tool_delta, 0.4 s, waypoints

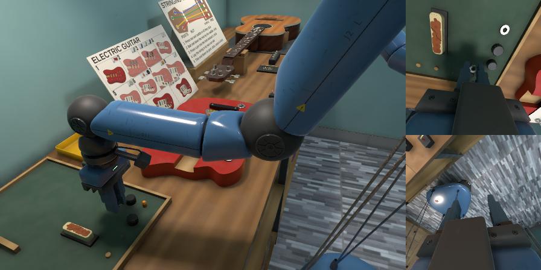R 477 414 961, 0 100 0, 75 0 67, 60. L -215 474 457, 0 100 1, 38 0 92, 17. Base. Camera 529, -2 55 83, 100 4 0

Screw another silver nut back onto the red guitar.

R500500500 L470567434500499467483 B500500500
